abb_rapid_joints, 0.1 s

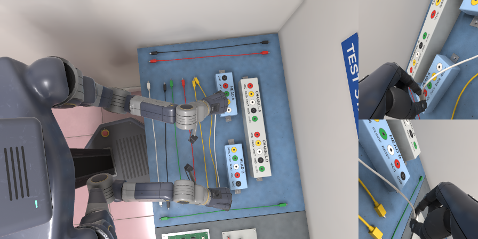R joints 84 -22 -78 108 -42 -54 -17, 463 -257 898, 9 -53 -84, 100 1 10, 2, tips 15 35 123, 16 59 125, 6 45 65, -10 42 58, -22 41 52. L joints -8 20 -20 96 -26 -81 0, 528 131 929, 13 49 -86, -97 26 0, 1, tips 14 -35 125, 17 -57 126, 6 -44 65, -10 -42 57, -22 -41 52. Torso joints 644. Base. Camera 349 -27 2012, 2 11 -99, 97 -23 0
T_ROB_R: MoveAbsJ [83.6,-21.8,-78.4,107.9,-42.5,-53.9,-16.6], vmax, fine, tool0;
T_ROB_R: g_MoveTo 1.5;
T_ROB_R: Set_thumb [15.2,35.1,123.2];
T_ROB_R: Set_index [16.3,58.8,124.8];
T_ROB_R: Set_middle [6.4,44.5,64.6];
T_ROB_R: Set_ring [-10.3,41.9,57.5];
T_ROB_R: Set_little [-21.6,40.6,52.4];
T_ROB_L: MoveAbsJ [-8.0,19.5,-19.7,95.9,-26.3,-81.0,-0.4], vmax, fine, tool0;
T_ROB_L: g_MoveTo 0.7;
T_ROB_L: Set_thumb [14.2,-35.0,124.7];
T_ROB_L: Set_index [16.6,-57.2,126.2];
T_ROB_L: Set_middle [6.4,-44.2,64.9];
T_ROB_L: Set_ring [-10.2,-42.3,57.3];
T_ROB_L: Set_little [-22.1,-40.9,52.1];
Set_torso [643.8];
Set_base [0.0,0.0,0.0];

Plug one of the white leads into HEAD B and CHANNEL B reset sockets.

T_ROB_R: MoveAbsJ [84.2,-19.4,-77.2,111.9,-31.7,-56.9,-22.0], vmax, fine, tool0;
T_ROB_R: g_MoveTo 0.1;
T_ROB_R: Set_thumb [16.3,38.8,122.2];
T_ROB_R: Set_index [16.8,54.9,123.7];
T_ROB_R: Set_middle [6.4,44.6,64.4];
T_ROB_R: Set_ring [-10.4,41.9,57.4];
T_ROB_R: Set_little [-21.2,40.6,52.6];
T_ROB_L: MoveAbsJ [-9.6,24.3,-17.6,96.4,-16.3,-84.5,-0.9], vmax, fine, tool0;
T_ROB_L: g_MoveTo 0.0;
T_ROB_L: Set_thumb [15.5,-44.6,121.8];
T_ROB_L: Set_index [17.8,-47.9,123.2];
T_ROB_L: Set_middle [6.4,-44.2,65.1];
T_ROB_L: Set_ring [-10.4,-42.4,57.3];
T_ROB_L: Set_little [-21.2,-41.5,51.5];
Set_base [-0.2,0.0,0.0];
